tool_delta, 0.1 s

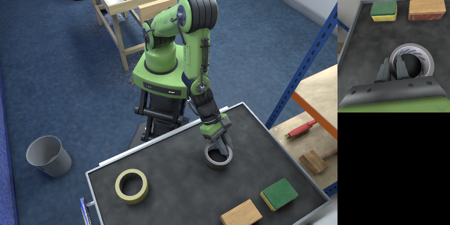R 191 748 377, 45 74 -50, -75 1 -66, 20. Camera 782, -2 81 58, 100 2 0

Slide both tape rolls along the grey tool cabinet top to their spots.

R484541488492500507480
